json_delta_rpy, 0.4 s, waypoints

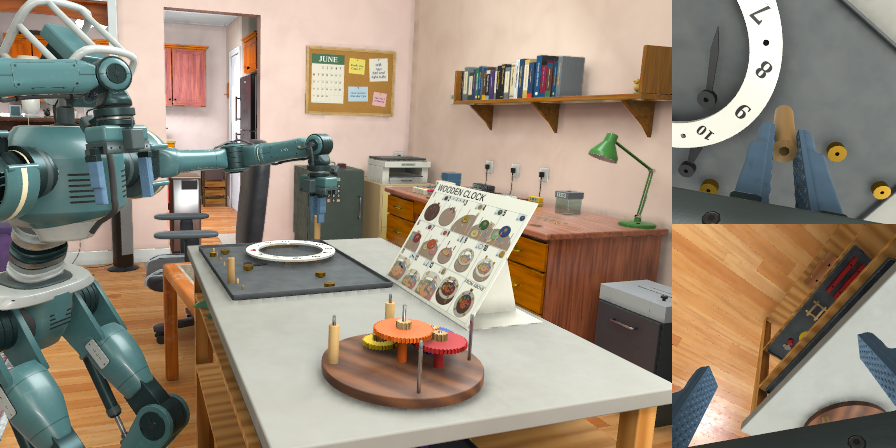R 364 -199 283, 12 0 -99, 0 100 0, 110. L 454 483 147, 0 0 -100, 90 -43 0, 16. Base. Camera 1091 -1042 424, -35 92 -17, 93 36 3

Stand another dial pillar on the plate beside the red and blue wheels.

{"right": {"position": {"x": -0.3, "y": -0.5, "z": 0.0}}, "left": {"position": {"x": -0.2, "y": -0.4, "z": 0.5}, "grip": 0.00}, "base": {"forward": 42.3, "left": -47.2, "turn_left": 0.1}}
